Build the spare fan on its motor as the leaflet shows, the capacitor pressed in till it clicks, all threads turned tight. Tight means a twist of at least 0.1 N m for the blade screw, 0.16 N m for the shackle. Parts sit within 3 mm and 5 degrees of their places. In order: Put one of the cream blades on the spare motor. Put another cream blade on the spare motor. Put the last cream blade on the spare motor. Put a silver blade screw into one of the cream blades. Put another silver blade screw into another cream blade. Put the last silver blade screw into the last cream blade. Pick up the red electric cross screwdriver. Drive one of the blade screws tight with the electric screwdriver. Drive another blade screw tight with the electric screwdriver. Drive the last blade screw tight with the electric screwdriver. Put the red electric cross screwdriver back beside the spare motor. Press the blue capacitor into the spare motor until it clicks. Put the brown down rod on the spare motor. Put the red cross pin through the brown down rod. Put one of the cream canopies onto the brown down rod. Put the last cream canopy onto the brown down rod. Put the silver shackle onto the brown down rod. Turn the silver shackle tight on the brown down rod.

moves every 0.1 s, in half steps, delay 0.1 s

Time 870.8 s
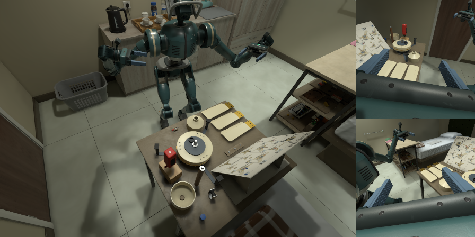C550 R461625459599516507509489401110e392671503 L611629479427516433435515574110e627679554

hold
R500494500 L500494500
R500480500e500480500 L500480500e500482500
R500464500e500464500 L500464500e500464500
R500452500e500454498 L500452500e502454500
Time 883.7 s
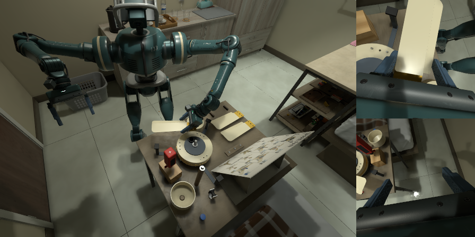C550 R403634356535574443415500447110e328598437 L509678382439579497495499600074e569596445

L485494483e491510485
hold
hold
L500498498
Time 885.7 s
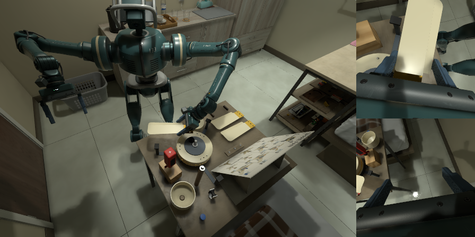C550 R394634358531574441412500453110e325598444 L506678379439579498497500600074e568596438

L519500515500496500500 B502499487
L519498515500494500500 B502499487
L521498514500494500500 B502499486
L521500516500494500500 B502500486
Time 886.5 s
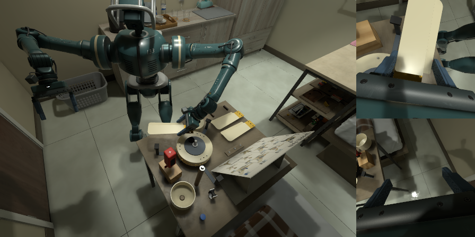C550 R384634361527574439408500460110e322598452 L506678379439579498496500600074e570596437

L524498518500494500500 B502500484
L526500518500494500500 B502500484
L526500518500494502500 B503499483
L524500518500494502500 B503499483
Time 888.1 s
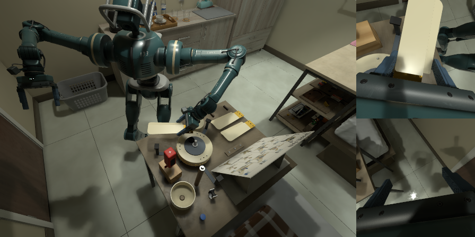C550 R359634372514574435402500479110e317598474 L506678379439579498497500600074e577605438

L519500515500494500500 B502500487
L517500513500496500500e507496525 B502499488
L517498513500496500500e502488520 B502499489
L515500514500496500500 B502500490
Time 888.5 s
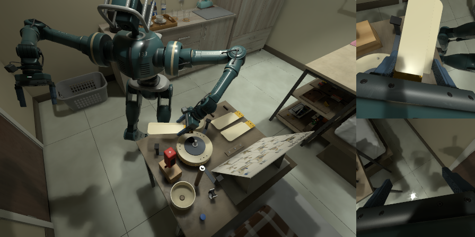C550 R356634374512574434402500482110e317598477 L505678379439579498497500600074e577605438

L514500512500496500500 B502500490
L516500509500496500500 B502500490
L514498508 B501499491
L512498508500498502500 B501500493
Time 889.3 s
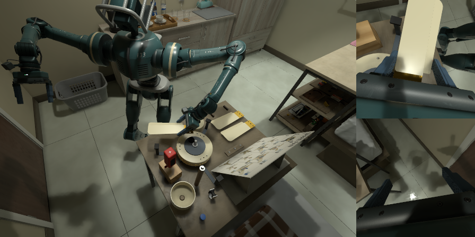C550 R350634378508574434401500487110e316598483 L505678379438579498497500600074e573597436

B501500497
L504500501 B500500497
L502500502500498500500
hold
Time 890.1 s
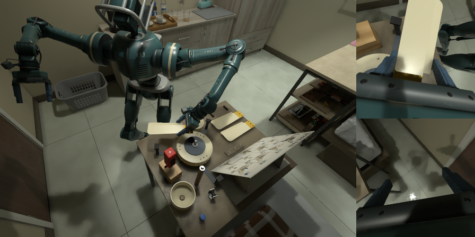C550 R349634378508574433401500488110e316598484 L504678378439579498497500600074e573598435

L477510466e509558472
L476510468e512578479
L474510470500502502500e511604482
Re500502500 L478510470e506640491
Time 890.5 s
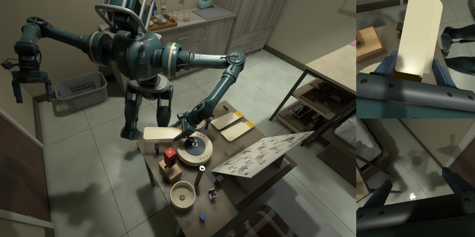C550 R349634378508574434401500488110e316598484 L500680372439579498497500600074e574608431

L481516465500498500500e490668492
L474528458e472654481
L470538461
L477534476
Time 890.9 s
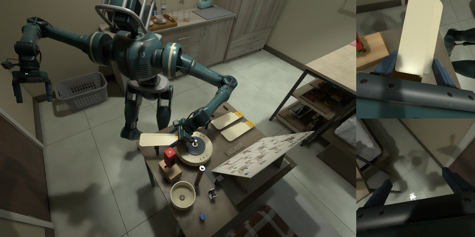C550 R349634378508574434401500488110e316598484 L494686363438579499497499600074e570645426

L490524492
hold
hold
hold
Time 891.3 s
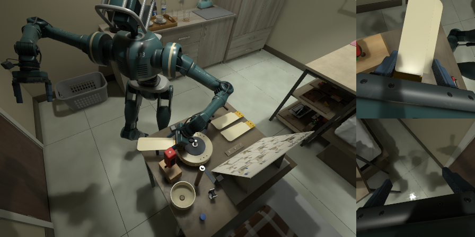C550 R349634378508574434401500488110e316598484 L493689362438579498497500600074e569648425

hold
hold
hold
L502500502
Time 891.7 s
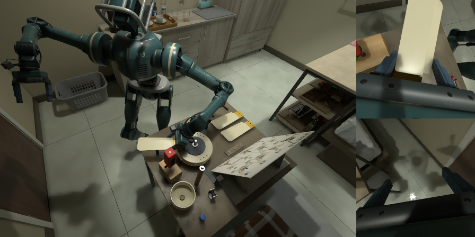C550 R349634378508574434401500488110e316598484 L493689362438579498497500600074e569648425

hold
L500498500
hold
hold
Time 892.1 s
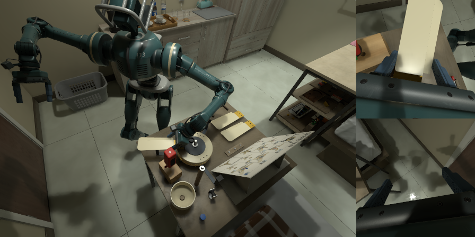C550 R349634378508574434401500488110e316598484 L493689362438579498497500600074e569648425

L498502500
L498504500500500502500
L498508500
L500510500
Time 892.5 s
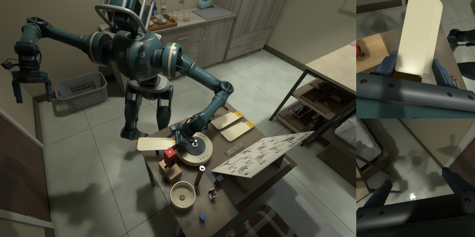C550 R349634378508574434401500488110e316598484 L493690362438578498497499600074e569648425

L500512500
L500510500
L500510500
L500512500
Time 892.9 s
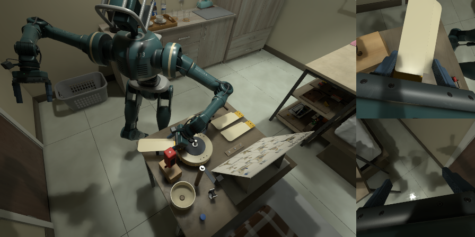C550 R349634378508574433401500488110e316598484 L493692362438578498497499600074e569649425

L500498500
hold
hold
hold
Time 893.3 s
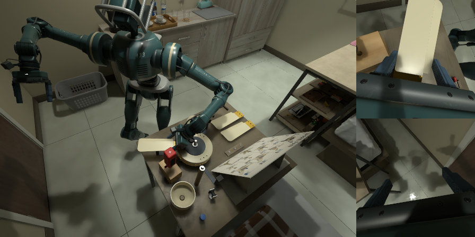C550 R349634378508574434401500488110e316598484 L493692362438578499497499600074e569649425

hold
hold
L498498498498500500513
hold
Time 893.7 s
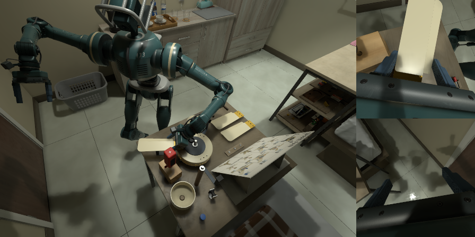C550 R349634378508574434401500488110e316598484 L493692362438578498497500600078e569649425

L500500500
hold
L504496501
L510488500
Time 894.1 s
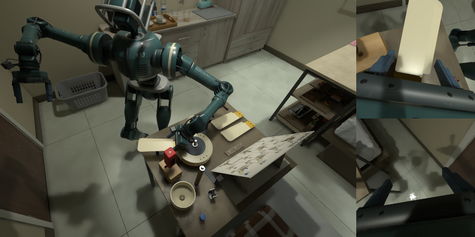C550 R349634378508574434401500488110e316598484 L493692362438578498497500600087e569649425

L518476501
L529464501
L531462502
L525468501
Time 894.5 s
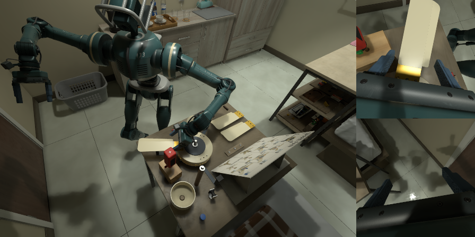C550 R349634378508574434401500488110e316598484 L497686362438578498497500600087e571644427

L516480501
hold
L502498500
hold
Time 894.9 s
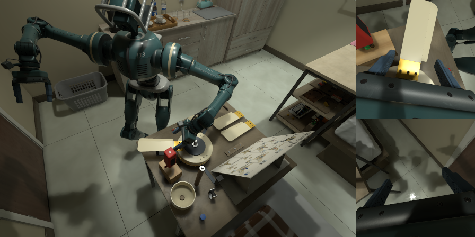C550 R349634378508574434401500488110e316598484 L500682362438578498497500600087e573638428

hold
R500498500 L500498500
R500488500e500488500 L500490500e500492500
R500476500e500474500 L500476500e500478500
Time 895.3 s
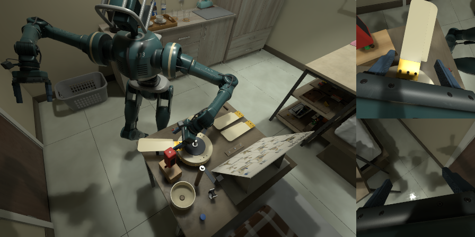C550 R349633378508574434401500488110e316597484 L500681362438578498497500600087e573638428

R500464500e500464500 L500464500e500466500
R500454500e500458500 L500454500e500458498
R500448500e502454500 L500448500e500454498
R500456500e500458500 L500456502e500458500
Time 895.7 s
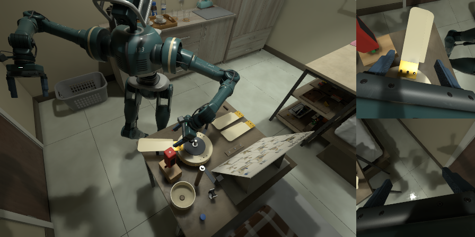C550 R349623378508574434401500488110e316588484 L500671362438578498497500600087e573629428

R500458500e500458500 L500458500e500460500
R500458500e500458500 L498458500e500458498
R500458500e500458500 L500458500e500458498
R500460500e500460500 L500460500e500460500
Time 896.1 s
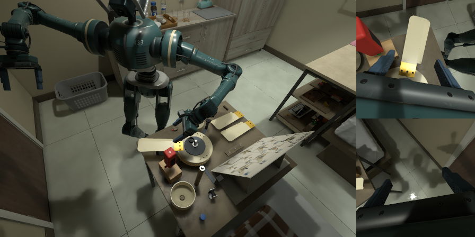C550 R349615378508574434401500488110e316581484 L500663362438578498497500600087e573622428

R500460500e500460500 L500460500e500460500
R500460500e500460500 L500462500e500460500
R500460500e500460500 L500460500e500460500
R500462500e500460500 L500462500e500460500
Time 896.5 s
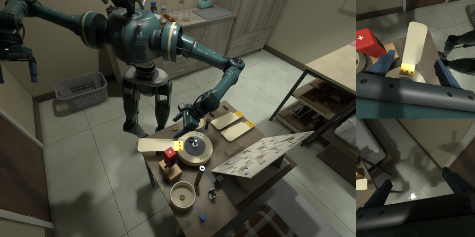C550 R349605378508574434401500488110e316570484 L500653362438578498497500600087e573611428

R500464500e500462500 L500462500e500462500
R500464500e500462500 L500464500e500462500
R500470500e498466500 L500470500e498466500
R500480500e498474498 L500480500e498474500
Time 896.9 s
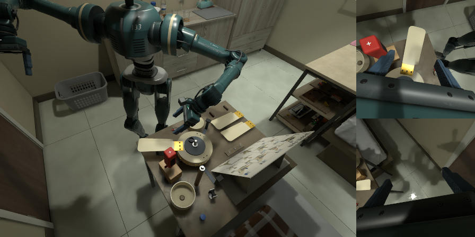C550 R349598378508574433401500488110e316562484 L500646362438578498497500600087e573603428

Le500488502
hold
hold
hold
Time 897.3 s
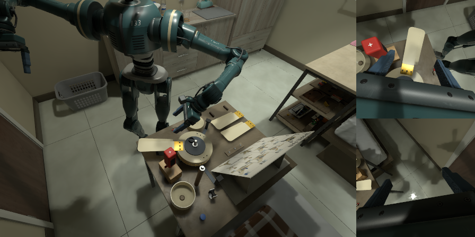C550 R349597378508574434401500488110e316561484 L500645362438578498497500600087e573602428

hold
B500501502
B499505512
B498511527
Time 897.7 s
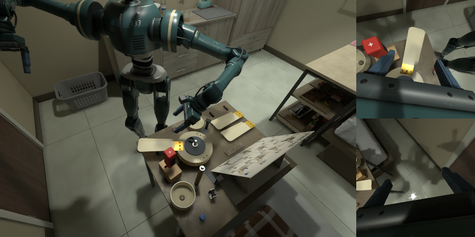C550 R351597377509574434401500487110e317561482 L502645363438578497495500600087e574602430

B496517543
B495522556
B494525565
B493527570
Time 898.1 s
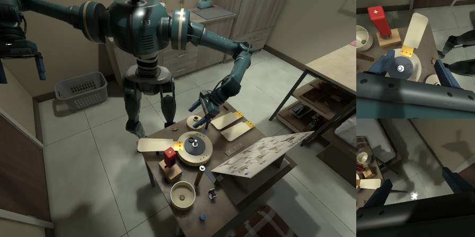C550 R373597365517574435403500474110e323561468 L525645371439578489482500598087e585602443

B493528570
B494527567
B495523559
B495518548
